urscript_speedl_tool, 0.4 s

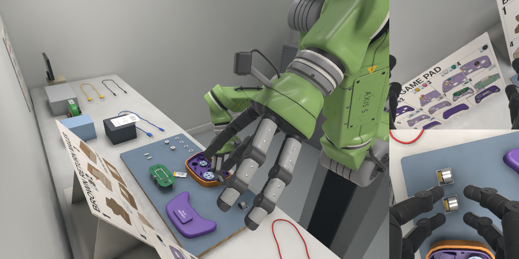R 117 534 592, 17 89 -42, -93 0 -38, 21, tips 18 -18 146, 18 19 147, -18 19 147, -18 -19 147. L 45 221 252, -60 76 -26, -5 29 96, 126, tips 18 74 147, 18 -74 147, -18 -74 147, -18 74 147. Base. Camera 622, 0 51 86, 100 0 0

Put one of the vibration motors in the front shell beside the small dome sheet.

speedl(in_tool([0.020, -0.010, 0.050, 0.18, -0.03, -0.37]), a=5) # right
rq_move(211) # right
set_thumb([0.000, 0.000, 0.000]) # right
set_index([0.000, 0.000, 0.000]) # right
set_middle([0.000, 0.000, 0.000]) # right
set_ring([0.000, 0.000, 0.000]) # right
speedl(in_tool([0.000, -0.001, 0.000, 0.00, 0.00, 0.00]), a=5) # left
rq_move(0) # left
set_thumb([0.000, 0.000, 0.000]) # left
set_index([0.000, 0.000, 0.000]) # left
set_middle([0.000, 0.000, 0.000]) # left
set_ring([0.000, 0.000, 0.000]) # left
set_base([0.000, 0.000, 0.000])
